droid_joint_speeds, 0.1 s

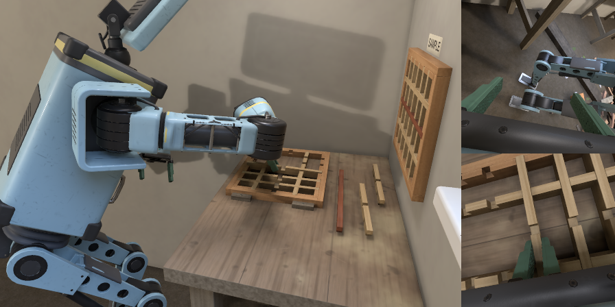R joints 112 23 -90 95 -124 100 117, 579 -139 807, 32 -33 -89, -72 -69 0, 13. L joints 18 36 -12 138 -105 93 -30, 247 146 729, -21 -67 -71, -91 -12 39, 110. Torso joints 336. Camera -56 -1015 1300, 43 82 -38, 88 -48 -2

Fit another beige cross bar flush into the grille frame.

[-0.04, 0.00, -0.02, -0.02, -0.04, -0.04, 0.01, 1.00, 0.00, 0.00, 0.00, 0.00, 0.00, 0.00, 0.00, 0.00, 0.000]
